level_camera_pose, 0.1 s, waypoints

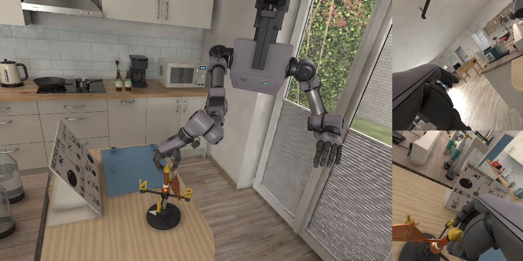R -54 520 759, 1 100 0, -100 1 0, 27, tips 15 26 124, 22 69 125, 5 68 125, -12 41 58, -27 38 53. L 500 434 750, -26 84 -47, 43 54 72, 96, tips 15 12 123, 26 -105 124, 5 -106 125, -16 -106 122, -40 -102 103. Base. Camera 765, 5 42 91, 99 -11 0
R487630440501600500400501500027t500500500i500500500m500500500r500500500l500500500 L625608437474584453543554572096t500500500i500500500m500500500r500500500l500500500 B500500500

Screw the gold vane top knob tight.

R486630440500600501421501439028m500501501r500499506l500499505 L625608437474584453542554573096
